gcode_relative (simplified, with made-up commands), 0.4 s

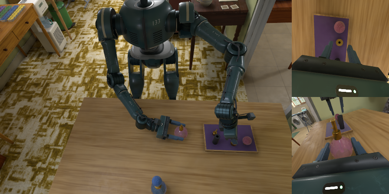R 555 183 41, 16 97 -21, 99 -16 0, 66. L 597 417 87, 7 38 -92, 99 -17 1, 46. Base. Camera 1007 136 956, -59 -13 -80, -7 99 -11

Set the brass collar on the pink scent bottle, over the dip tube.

T1 G91 G1 X0.0 Y0.0 Z0.0 A0.0 B0.0 C0.0 S55.8
T2 G91 G1 X1.4 Y6.2 Z-3.6 A-0.2 B0.5 C0.7 S45.9
